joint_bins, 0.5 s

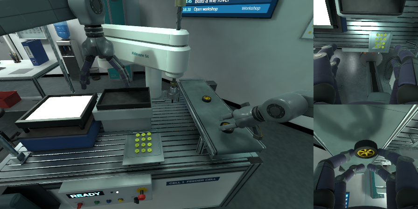R joints 24 112 -36 118 -82 34 99, 589 -400 76, 61 11 -79, -17 99 0, 57, tips 22 -37 176, 22 39 176, -22 13 170, -22 -13 170. L joints 127 33 -116 68 -60 98 -60, 667 159 280, 0 0 -100, 0 -100 0, 151, tips 22 88 176, 22 -88 176, -22 -88 176, -22 88 176. Torso joints 666. Camera 138 -8 526, 82 -7 -57, -9 -100 0

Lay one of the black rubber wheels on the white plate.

118 119 125 131 111 118 131 70 128 126 128 128 131 129 128 128 128 128 128 128 128 128 128 128 128 128 128 255 128 128 128 128 128 128 128 128 128 128 128 128 128
